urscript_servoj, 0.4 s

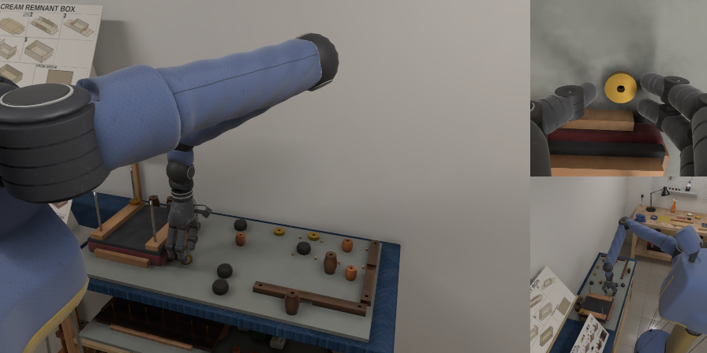R joints 97 28 -126 114 -58 -7 -7, 628 -114 52, 0 0 -100, -100 1 0, 44, tips 0 -34 176, 15 32 178, -15 32 178. Torso joints 848. Base. Camera -352 -666 801, 87 27 -41, 30 -95 1
servoj([1.6881, 0.4815, -2.1910, 1.9951, -1.0130, -0.1268, -0.1165])
rq_move(181)
set_thumb([0.000, -0.034, 0.176])
set_index([0.015, 0.032, 0.178])
set_middle([-0.015, 0.032, 0.178])
set_torso([0.848])
set_base([0.000, 0.000, 0.0000])

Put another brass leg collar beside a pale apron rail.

servoj([1.6737, 0.4775, -2.2004, 1.9853, -0.9982, -0.1421, -0.1233])
set_torso([0.845])
set_base([0.000, 0.000, -0.0004])
